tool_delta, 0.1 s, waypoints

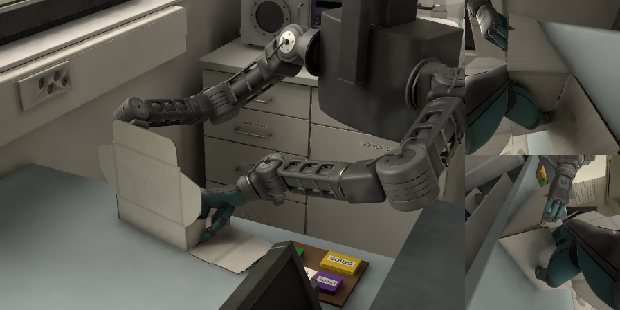R -235 818 1478, -27 80 -53, 76 -17 -63, 10, tips 15 39 122, 24 64 125, 6 64 125, -10 42 58. L -80 842 1327, -48 66 -58, 80 6 -60, 0, tips 14 -36 125, 20 -49 124, 4 -51 124, -13 -51 121. Base. Camera 859, 0 43 90, 100 1 0

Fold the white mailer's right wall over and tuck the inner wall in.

R501501496493499506491t505524490i497483494m500485493r499501499 L518510516497500501500t502484494i501504499m500501500r500501500 B500500500
